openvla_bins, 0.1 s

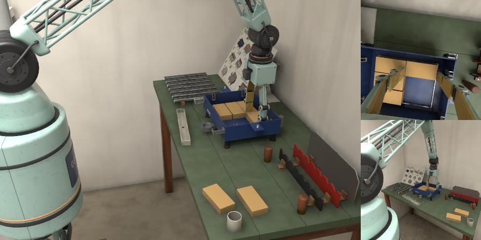R 305 -21 1472, 2 85 53, 22 51 -83, 115. Base. Camera 795, -3 -87 -49

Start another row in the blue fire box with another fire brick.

128 128 128 128 128 128 180 128 128 128
